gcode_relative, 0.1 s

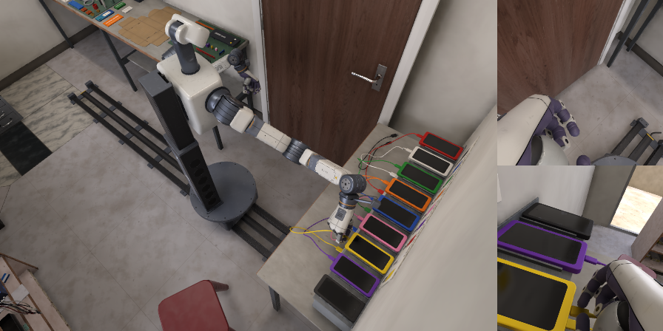R 131 -853 923, 3 -37 -93, -99 -12 2, 0, tips 13 37 105, 18 59 109, 7 45 62, -10 43 56, -22 42 50. L 365 65 841, -51 -44 -74, -86 21 46, 14, tips 17 -26 106, 17 -67 108, 7 -43 74, -10 -40 66, -21 -39 60. Base. Camera -317 -1032 2104, 26 48 -84, 79 -60 -10

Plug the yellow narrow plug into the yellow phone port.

T1 G91 G1 X0.0 Y0.0 Z0.0 A0.0 B0.0 C0.0 S0.1
T2 G91 G1 X0.0 Y0.0 Z0.0 A0.0 B0.0 C0.0 S14.5
